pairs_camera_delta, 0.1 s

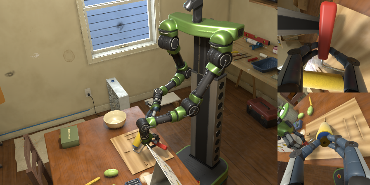R 69 212 2066, -46 88 -15, -33 0 95, 17, tips 0 -16 144, 12 17 146, -12 18 146. L 117 352 1954, 54 36 76, -43 90 -11, 24, tips 0 20 144, 12 -20 146, -12 -20 146. Base. Camera 2166, -8 -86 -51

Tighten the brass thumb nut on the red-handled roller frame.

R: position x=+0 y=+0 z=+3 rotation rx=-3.9 ry=+7.9 rz=-0.9 grip=-13 thumb thumb_x=+0 thumb_y=-1 thumb_z=+0 index index_x=+0 index_y=+1 index_z=+0 middle middle_x=+0 middle_y=+1 middle_z=+0 | L: position x=+0 y=+0 z=+0 rotation rx=+0.1 ry=+0.1 rz=-0.3 grip=-15 thumb thumb_x=+0 thumb_y=-25 thumb_z=-10 index index_x=+0 index_y=+26 index_z=-12 middle middle_x=+0 middle_y=+26 middle_z=-12 | base forward=+0 left=+0 turn_left=+0.0
